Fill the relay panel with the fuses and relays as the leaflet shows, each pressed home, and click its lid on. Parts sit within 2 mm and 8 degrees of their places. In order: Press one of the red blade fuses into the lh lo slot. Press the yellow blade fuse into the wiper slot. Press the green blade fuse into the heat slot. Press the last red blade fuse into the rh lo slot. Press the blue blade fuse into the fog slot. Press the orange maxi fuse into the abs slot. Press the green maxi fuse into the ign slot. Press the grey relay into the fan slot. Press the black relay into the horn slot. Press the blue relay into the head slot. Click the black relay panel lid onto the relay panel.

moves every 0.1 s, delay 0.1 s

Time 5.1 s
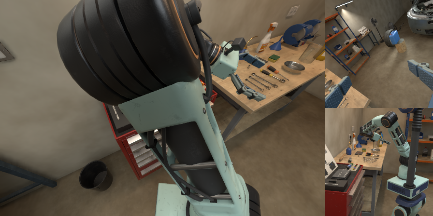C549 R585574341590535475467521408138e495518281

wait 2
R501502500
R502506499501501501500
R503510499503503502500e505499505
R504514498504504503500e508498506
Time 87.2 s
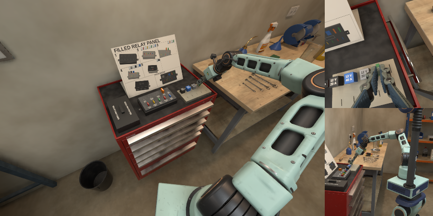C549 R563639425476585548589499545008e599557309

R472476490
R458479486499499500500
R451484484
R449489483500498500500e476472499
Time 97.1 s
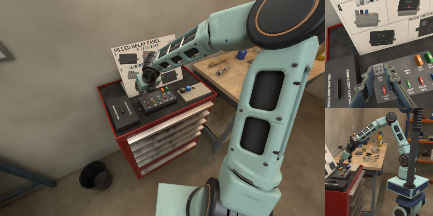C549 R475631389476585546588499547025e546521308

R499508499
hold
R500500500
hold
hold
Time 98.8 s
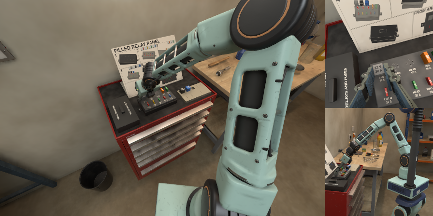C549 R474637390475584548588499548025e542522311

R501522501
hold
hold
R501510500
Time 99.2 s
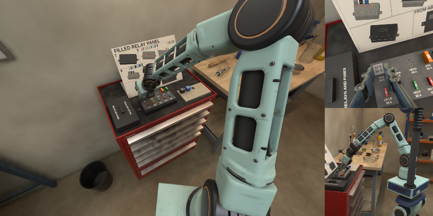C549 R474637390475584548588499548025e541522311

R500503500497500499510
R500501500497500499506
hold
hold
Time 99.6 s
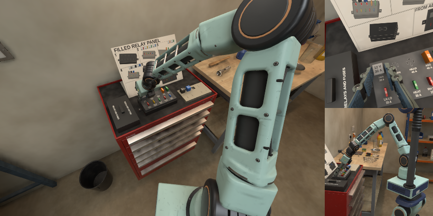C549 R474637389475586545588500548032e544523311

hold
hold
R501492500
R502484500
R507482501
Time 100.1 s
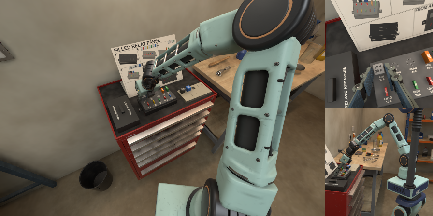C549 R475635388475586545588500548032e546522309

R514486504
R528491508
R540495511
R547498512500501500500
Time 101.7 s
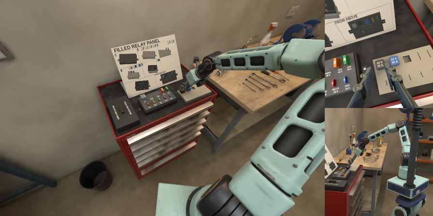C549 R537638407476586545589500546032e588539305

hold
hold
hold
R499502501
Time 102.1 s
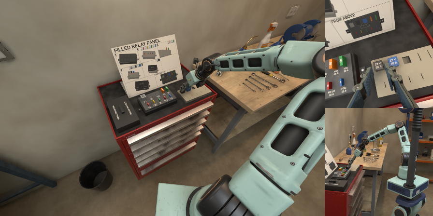C549 R537639408477586546589500546032e588539305

R499504503
R498507505
R498510505
R497511505
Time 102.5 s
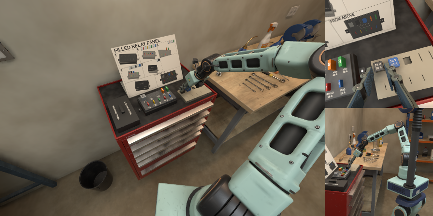C549 R536642409477586546589500546032e587541307

R497509505
R499505503
hold
R500500500
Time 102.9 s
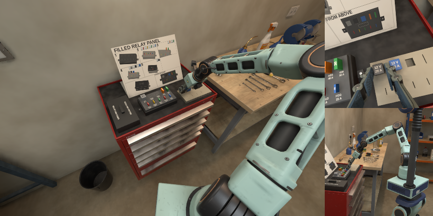C549 R535644411477586546589500546032e587542310

R500500500500500500468
hold
hold
hold
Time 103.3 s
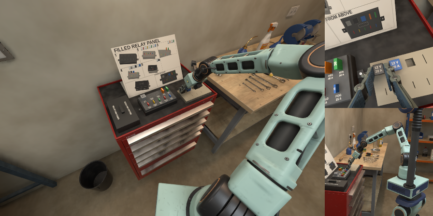C549 R535644411477586546589500546026e587542310

hold
hold
hold
hold
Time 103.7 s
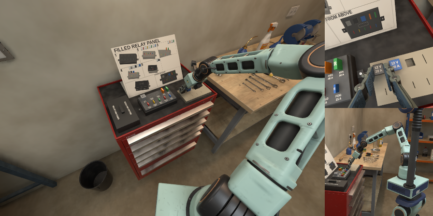C549 R535644411477586546589500546025e587542310

R500491500
R499482499
R496474498
R490472497
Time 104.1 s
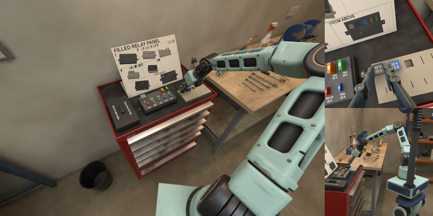C549 R534637410477586546589500546025e587540307

R477472492
R463475487
R453481485500499499500
R450487484
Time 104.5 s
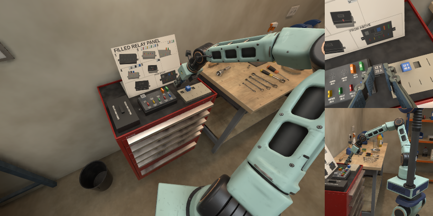C549 R520627406477586546589499546025e578531305

R449494483499499500500
R450498483
R449502483500499501500
R452505484500499500500
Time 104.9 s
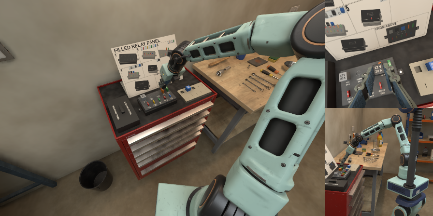C549 R498625399477586545588500547025e565525306

R459509486500499500500
R469512490
R483514494
R494514497
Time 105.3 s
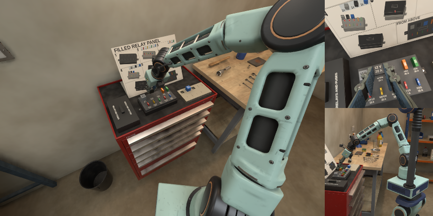C549 R485630394476586545588499548025e554524310

R499509499
hold
hold
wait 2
R500502500
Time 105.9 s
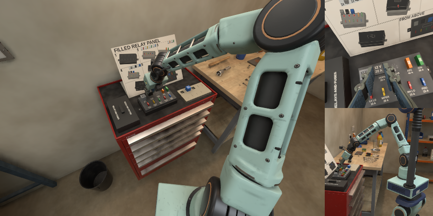C549 R484632394476586545588500548025e553524310

R501505500
R500507500
R500506500
R500507500
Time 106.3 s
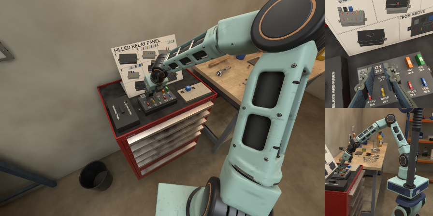C549 R484635394476586545588500548025e553525311

R501508500
R501509500
R501512500
R501514500
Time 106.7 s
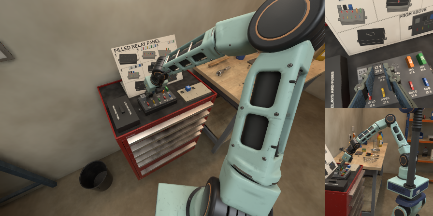C549 R484636395475585546588500548025e551525312

R501517501
R501519501
R501522501
hold
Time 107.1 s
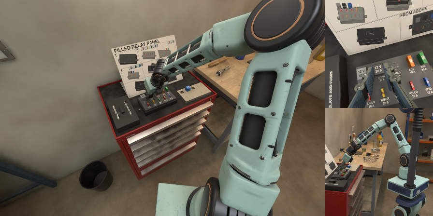C549 R484637395475585547588499548025e550525313

hold
R501510500
R501502500498500499510
R501500500498500499506
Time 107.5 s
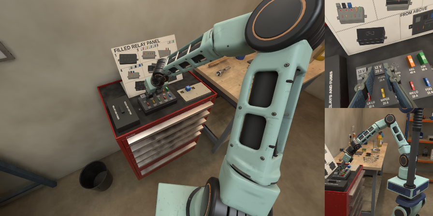C549 R485637394475586546588500548028e552525312

hold
hold
hold
hold
R500492500
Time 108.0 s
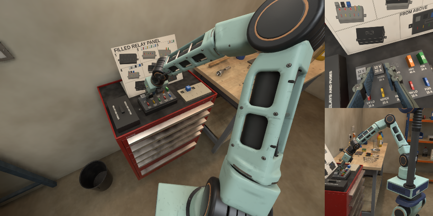C549 R484637394476586545588500548032e552525312

R501484500
R507482501
R515486504
R528491508
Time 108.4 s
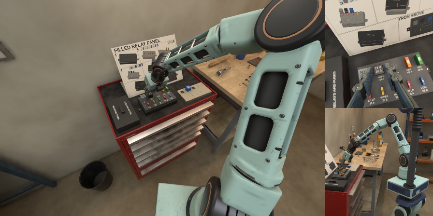C549 R486631394476586545588500548032e556524309

R540494510
R547497512
R550500513500501500500
R550502514
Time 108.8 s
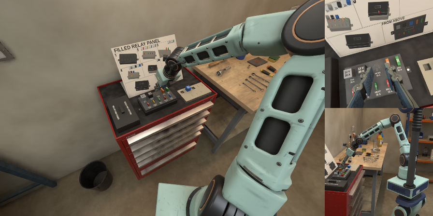C549 R506629399476586545588500547032e569527306

R550503513500501500500
R550504514
R550506514501501500500
R548508515
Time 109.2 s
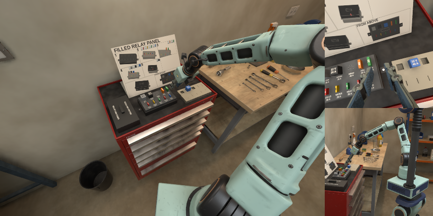C549 R526630404476586545588500547032e584534303

R546509515
R539510514
R530511513
R516512510500501500500
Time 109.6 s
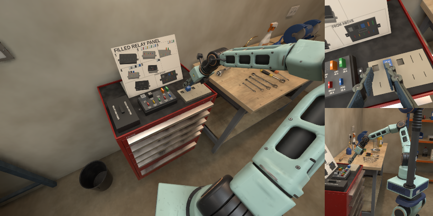C549 R544635410476586546589500546032e593543303

R505511508
R500507504
hold
R500500500
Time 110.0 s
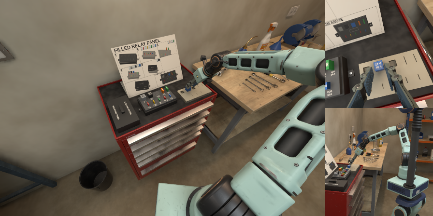C549 R547639413477586546589500546032e594545305

hold
hold
R499502501
R498505502
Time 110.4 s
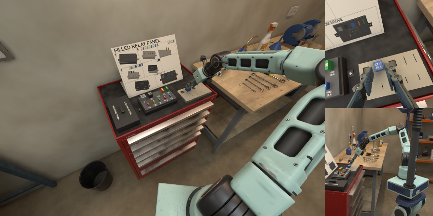C549 R547638413477586546589500546032e594545305

R498508504
R497510505
R497511506
R498509505
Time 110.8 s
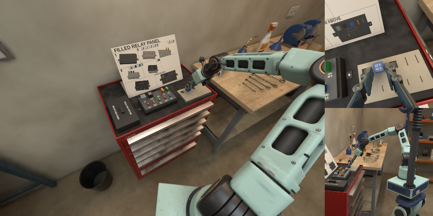C549 R545642415477586546589500546032e593547308

R499505503501500500500
R500502501
hold
R500500499500500500468
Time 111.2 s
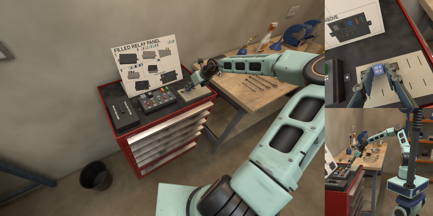C549 R545644416477585546589499546032e593548309

hold
R500500500
hold
hold
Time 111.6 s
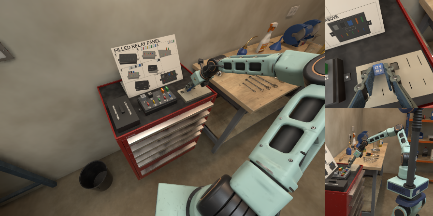C549 R545644416477585546589499546026e593548309

hold
hold
hold
R500491500
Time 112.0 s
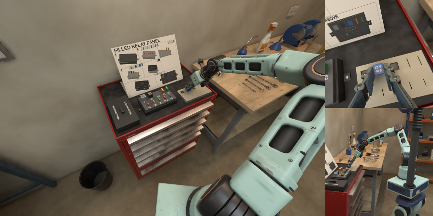C549 R545644416477585546589499546025e593548309

R499482500
R496474498
R490471497
R477471492
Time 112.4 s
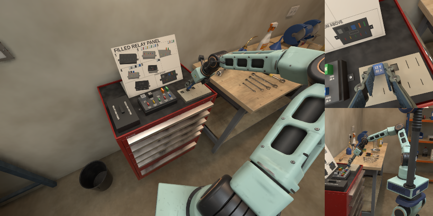C549 R544636415477585547589499546025e591544306

R463475488499499500500
R453481485e474475499
R449487484500499500500
R449494483500499500500
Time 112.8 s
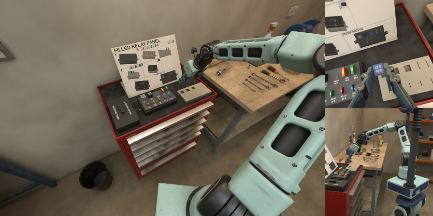C549 R527626410477586546589499546025e581533305

R449498483
R449502483
R452505484500499500500
R459509487
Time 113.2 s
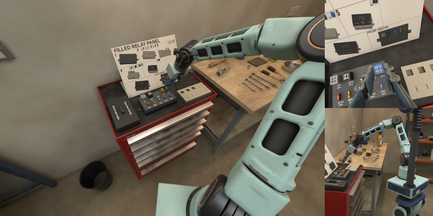C549 R505626403476586546588499547025e568527307

R469512490500499500500
R482514494
R493514497
R499509500
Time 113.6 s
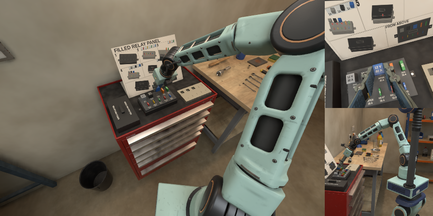C549 R494631399476586546588499548025e561526310

hold
R501500500
hold
hold
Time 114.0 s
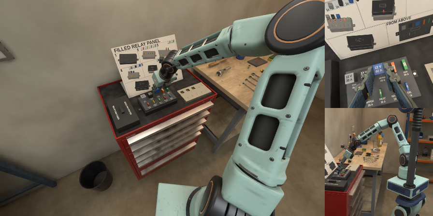C549 R494633399476586545588499548025e560527311

hold
R500502500
R500505499
R500507499
R500506500
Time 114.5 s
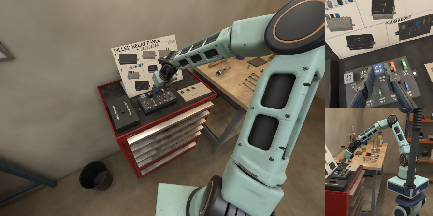C549 R494634399476586545588499548025e560527311

R500507500
R500508500
R500510500
R500512500
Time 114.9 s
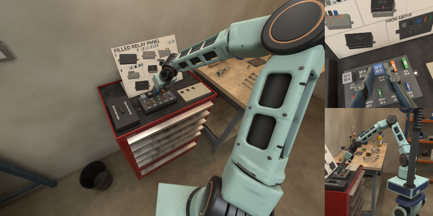C549 R494636400475585546588499548025e559527312

R501515500
R501518500
R501520500
R501522501
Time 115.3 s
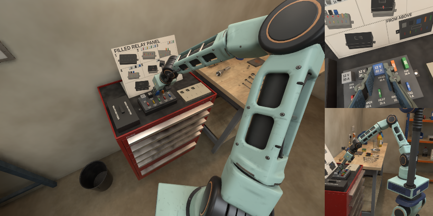C549 R494636400475584548588499548025e557527313

R500523501
hold
hold
R500510500
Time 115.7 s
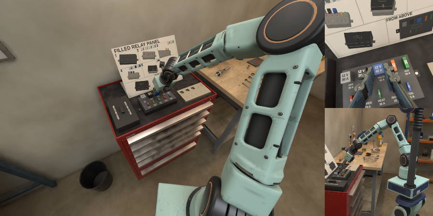C549 R493637400475584548588499548025e557527314

R500502500497500499510
R500500500497500499506
hold
hold
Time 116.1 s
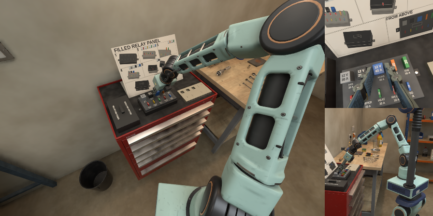C549 R494637399475586545588500548034e559528312

hold
hold
R501491500
R499483499
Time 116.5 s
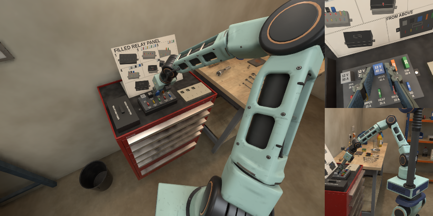C549 R494636399475586545588500548032e560527312

R494481494
R486484488
R475487480
R465490471
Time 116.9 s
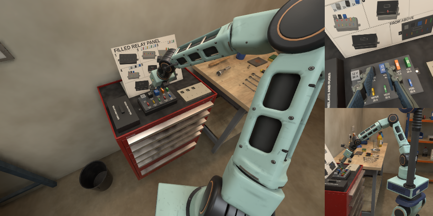C549 R488629394475586545588500548032e557523307

R461493467
R459496467499500499500
R459498467
R459500467
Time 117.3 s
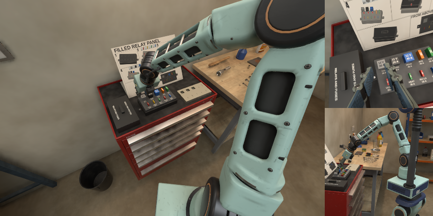C549 R470626380476586545588499548032e544517302

R458502468499500500500
R458504469
R463507476
R470508482
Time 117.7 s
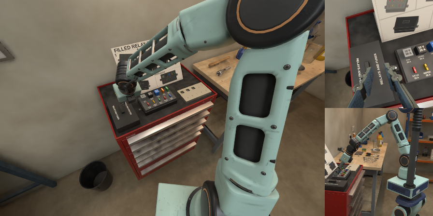C549 R453628367477587544588499548032e533516302

R481510492
R490511499
R496508502
hold
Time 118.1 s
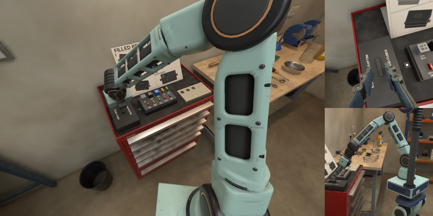C549 R447632366477587544588499548032e528519305

hold
hold
R500503502
R499507505499500501500
R498511506
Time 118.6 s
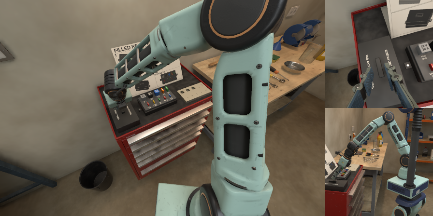C549 R447633366476587544588500548032e528520306

R498514506
R497514504
R498511503
R499506502
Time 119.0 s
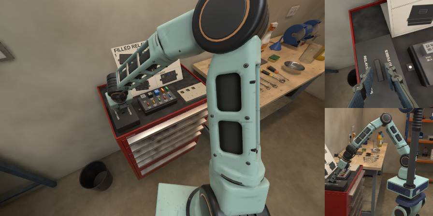C549 R446638368476587543588501548032e526523310

hold
R500500500
R500500500500500500468
hold
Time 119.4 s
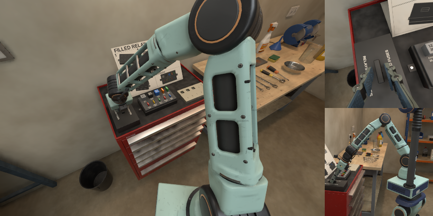C549 R446640369476587543588501548032e525523310

hold
hold
hold
hold
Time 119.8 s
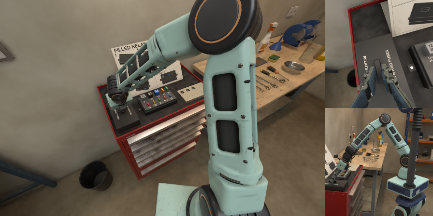C549 R446640369476587543588501548015e525523310

hold
hold
hold
hold
R500490500
